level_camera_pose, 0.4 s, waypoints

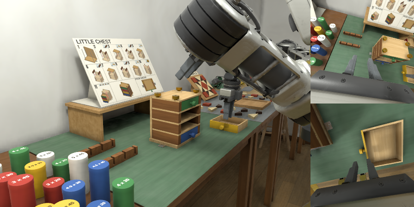R 308 307 1054, -4 100 2, 63 1 77, 26. L 83 92 740, -54 74 40, 60 0 80, 32. Base. Camera 383, 0 23 97, 100 0 0
R577577514496600502563501577026 L521523435446574540560500580032 B500500500

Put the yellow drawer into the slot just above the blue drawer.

R580577517500600500564500577026
